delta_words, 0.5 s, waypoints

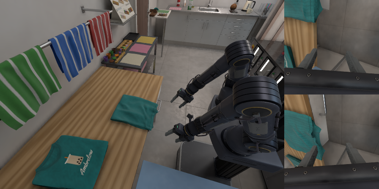R 258 731 659, -54 84 -9, 83 51 -23, 70. L 182 732 388, -51 85 15, 81 53 -24, 70. Base. Camera 1650, 0 69 72, 100 0 0

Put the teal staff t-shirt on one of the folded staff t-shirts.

R left 83 down 67 away 55 tipaway 7 ccw 3 tipleft 35 L left 72 down 67 away 102 tipaway 10 tipleft 33 B500500500
